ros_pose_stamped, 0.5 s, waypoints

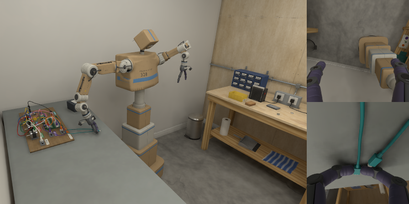R 92 -590 1, 26 35 -90, -80 60 0, 9, tips 0 -14 130, 0 12 131. L 313 262 295, 0 0 -100, 0 -100 0, 126, tips 0 75 146, 0 -74 147. Base. Camera 1184 -1415 814, -54 75 -38, 80 60 6
right_pose: {position: {x: 0.0921, y: -0.5896, z: 0.0009}, orientation: {x: -0.435, y: 0.872, z: 0.103, w: 0.201}}
right_gripper: {position: 0.0092}
right_thumb: {thumb_x: 0.0000, thumb_y: -0.0143, thumb_z: 0.1302}
right_index: {index_x: 0.0000, index_y: 0.0116, index_z: 0.1311}
left_pose: {position: {x: 0.3130, y: 0.2620, z: 0.2946}, orientation: {x: 1.000, y: 0.001, z: -0.001, w: 0.000}}
left_gripper: {position: 0.1261}
left_thumb: {thumb_x: 0.0000, thumb_y: 0.0746, thumb_z: 0.1460}
left_index: {index_x: 0.0000, index_y: -0.0740, index_z: 0.1466}
base: {forward: 0.0000, left: 0.0000, turn_left: 0.000}

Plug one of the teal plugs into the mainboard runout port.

right_pose: {position: {x: 0.0922, y: -0.5895, z: 0.0009}, orientation: {x: -0.435, y: 0.872, z: 0.103, w: 0.201}}
right_gripper: {position: 0.0000}
right_thumb: {thumb_x: 0.0000, thumb_y: 0.0013, thumb_z: 0.1192}
right_index: {index_x: 0.0000, index_y: -0.0124, index_z: 0.1131}
left_pose: {position: {x: 0.3130, y: 0.2622, z: 0.2945}, orientation: {x: 1.000, y: 0.001, z: -0.001, w: 0.000}}
